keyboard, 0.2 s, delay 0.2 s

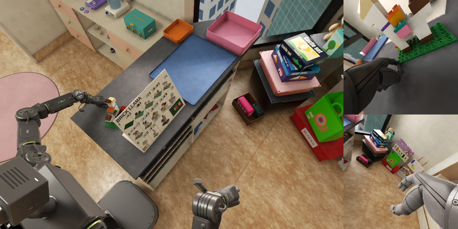R 151 797 63, -1 100 1, 93 0 37, 44, tips 12 11 104, 20 68 105, 5 68 106, -8 34 55, -18 33 50. L -526 1154 648, 8 100 3, -98 9 -20, 0, tips 28 -66 79, 24 -92 102, 4 -34 54, -8 -32 49, -18 -31 46. Base. Camera 1157, -5 89 45, 100 6 0

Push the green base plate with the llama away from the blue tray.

L> d10 s2
